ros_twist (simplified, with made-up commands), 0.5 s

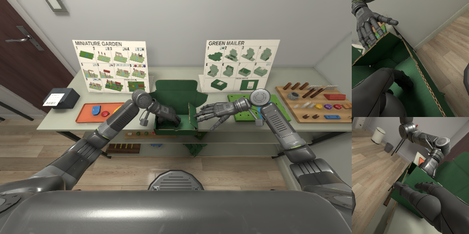R 385 -190 863, 1 23 -97, 1 97 23, 46, tips 75 78 92, 26 130 111, 5 148 107, -17 120 116, -39 113 94. L 397 37 817, 1 0 -100, 1 100 0, 65, tips 15 -6 124, 24 -87 125, 6 -86 125, -10 -41 66, -21 -39 60. Base. Head 0 55. Camera 76 -1 1382, 55 0 -84, 0 -100 0

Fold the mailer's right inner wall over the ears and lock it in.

right_twist: {linear: {x: 0.000, y: 0.000, z: 0.000}, angular: {x: 0.00, y: 0.00, z: 0.00}}
right_gripper: {position: 0.096}
right_thumb: {thumb_x: -0.118, thumb_y: -0.118, thumb_z: 0.027}
right_index: {index_x: -0.002, index_y: -0.020, index_z: 0.009}
right_middle: {middle_x: 0.000, middle_y: -0.062, middle_z: 0.016}
right_ring: {ring_x: 0.008, ring_y: -0.087, ring_z: -0.106}
right_little: {little_x: 0.029, little_y: -0.104, little_z: -0.085}
left_twist: {linear: {x: -0.001, y: 0.000, z: 0.000}, angular: {x: 0.00, y: 0.00, z: 0.00}}
left_gripper: {position: 0.065}
left_thumb: {thumb_x: -0.001, thumb_y: -0.004, thumb_z: 0.001}
left_index: {index_x: 0.001, index_y: 0.002, index_z: 0.000}
left_middle: {middle_x: -0.001, middle_y: 0.003, middle_z: 0.003}
left_ring: {ring_x: 0.000, ring_y: 0.000, ring_z: 0.000}
left_little: {little_x: 0.000, little_y: 0.000, little_z: 0.000}
cmd_vel: {linear: {x: 0.000, y: 0.000}, angular: {z: 0.000}}
head: {pan: 0.00, tilt: 0.00}
